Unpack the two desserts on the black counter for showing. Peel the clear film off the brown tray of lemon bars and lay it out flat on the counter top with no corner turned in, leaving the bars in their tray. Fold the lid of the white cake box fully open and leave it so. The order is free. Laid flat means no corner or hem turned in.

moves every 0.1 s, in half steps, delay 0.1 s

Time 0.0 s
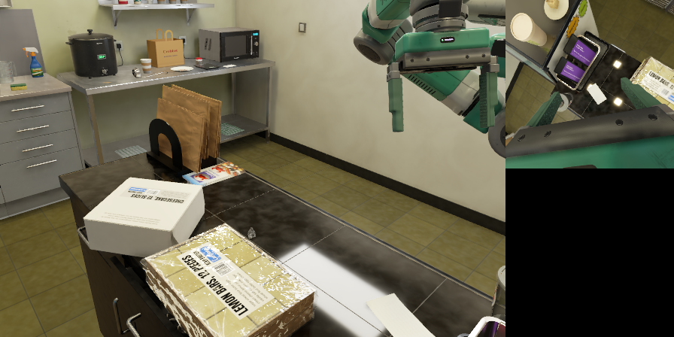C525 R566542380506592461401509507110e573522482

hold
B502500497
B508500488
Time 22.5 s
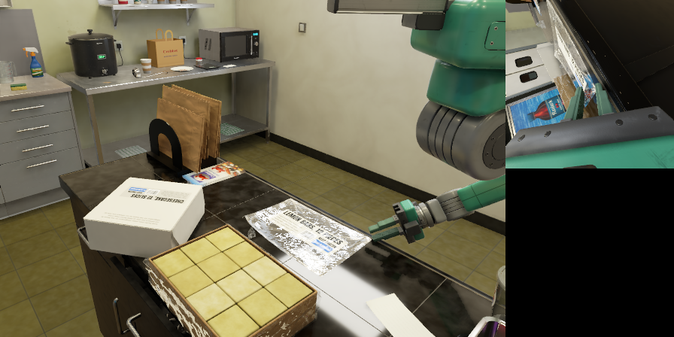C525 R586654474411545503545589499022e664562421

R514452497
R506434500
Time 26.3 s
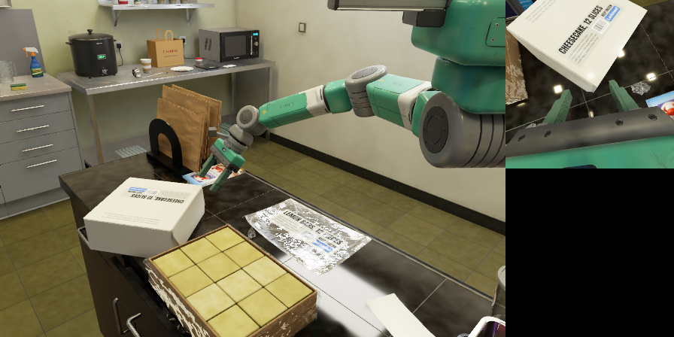C525 R465631505441578480448482584070e570553478

hold
R494520502
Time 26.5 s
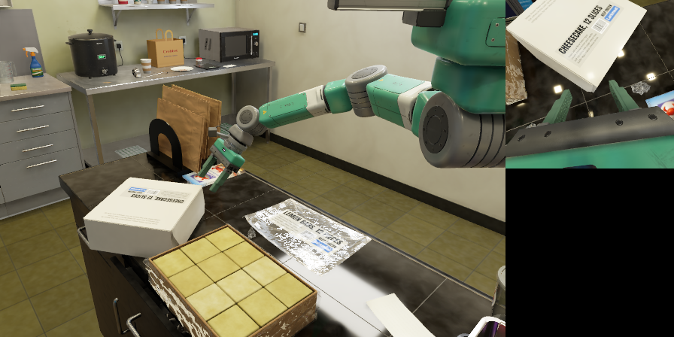C525 R465631505441578480448482584070e570553478

R486540503
R478556503
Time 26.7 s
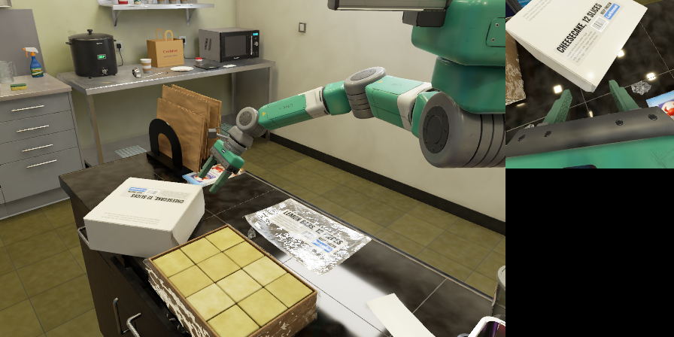C525 R463635506441578480448482584070e567556477

R476562503
R476554503
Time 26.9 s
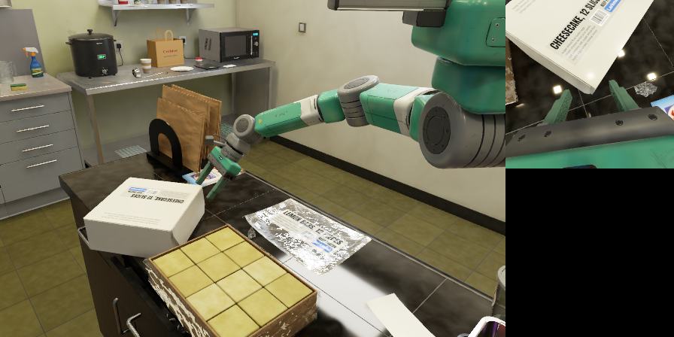C525 R461641506441578480448482584070e563561476

R478538503
R476522507
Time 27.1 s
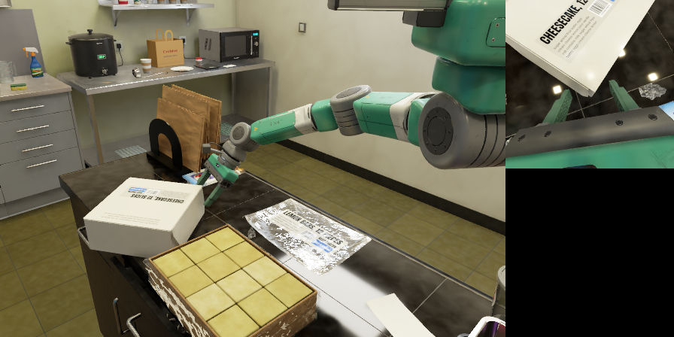C525 R459646506441578480448483584070e559565474

R476510507
R482488507502500500500
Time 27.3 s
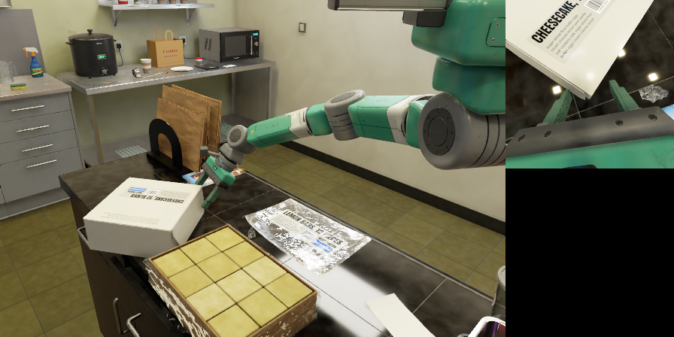C525 R457647507441578480448483584070e556567472

R486464509506500502500
R490450508508492504500
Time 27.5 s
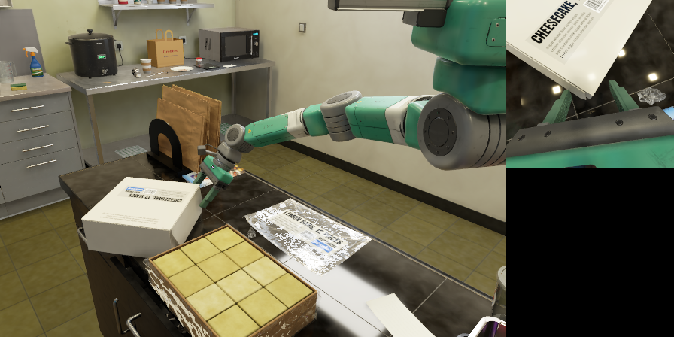C525 R456644508441579481448481583070e555565473

R490448504510484506500
R486452501512476505500
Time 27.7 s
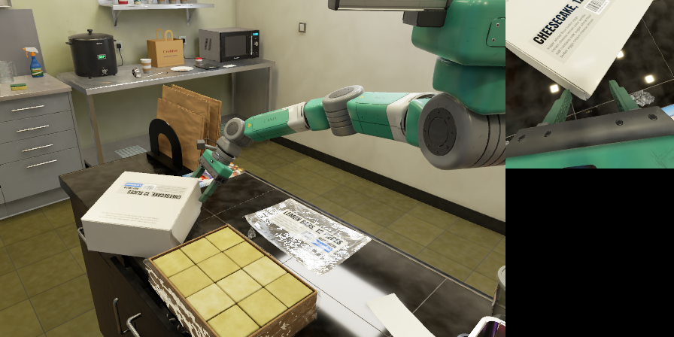C525 R455639508441579480443478579070e556562474

R486458499514470505500
R484462495514466505500
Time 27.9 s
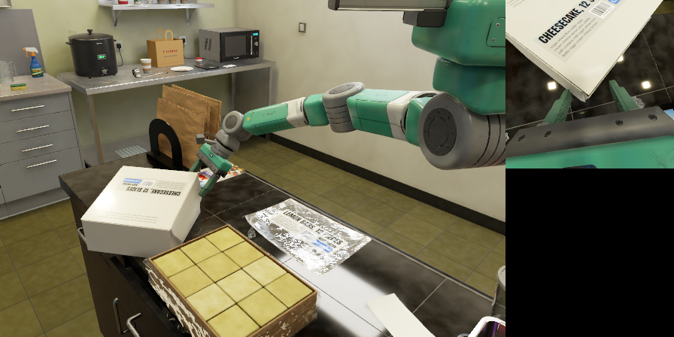C525 R454635508443579478435473572070e554561473

R484464493514466505500
R484464493512466507500
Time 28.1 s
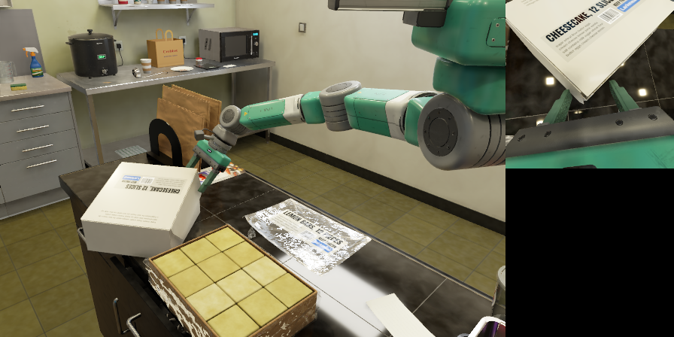C525 R453631508445579475427469562070e552560473

R486462491512464509500
R487460487512462509500
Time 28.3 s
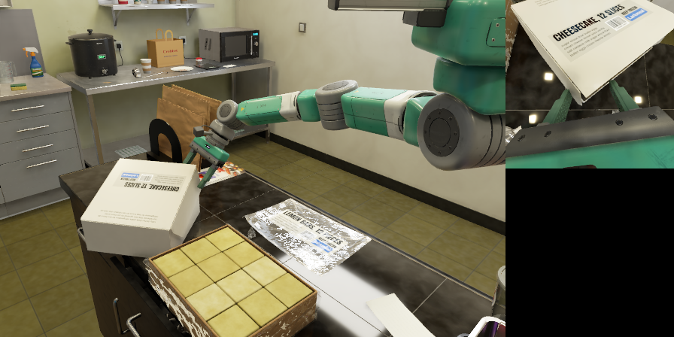C525 R452628507446579471421465550070e549559472

R489452482512464509500
R493430474508474508500
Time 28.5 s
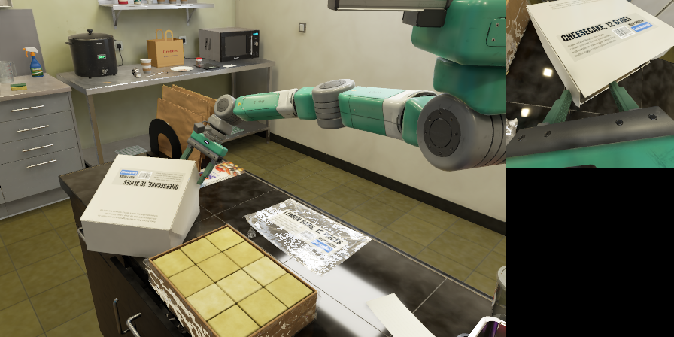C525 R451623505448579467416460537070e547558471

R498410462502484502500e527440519
R499404446494490492500e521428513
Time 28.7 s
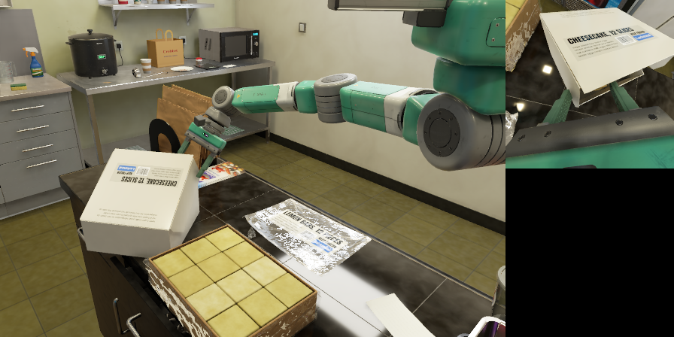C525 R451614501449579465414459532070e550552473

R503410434485494485500
R502414420483496481500
